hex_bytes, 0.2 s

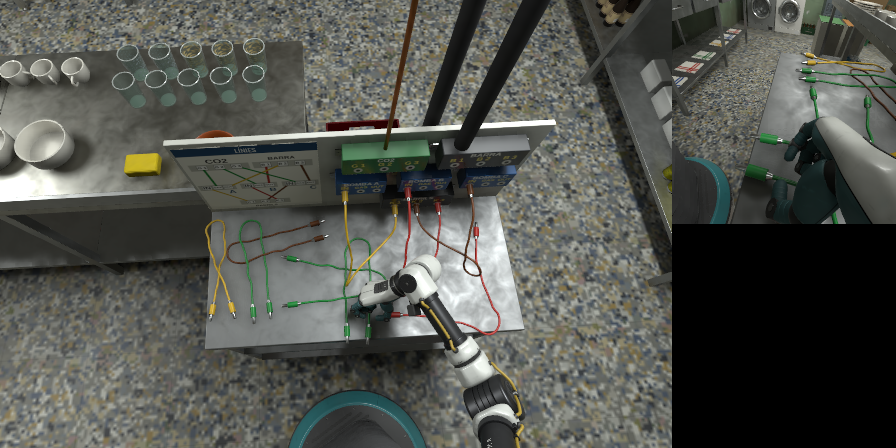R 87 1130 161, -7 88 -47, -99 0 15, 13, tips 18 27 106, 18 67 108, 6 44 75, -10 40 66, -21 39 60. Base. Camera 2003, -1 93 36, 100 1 0

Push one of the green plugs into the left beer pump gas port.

8148068CC8537E4789DBF800800800800800800800800800800800800800800800800800800
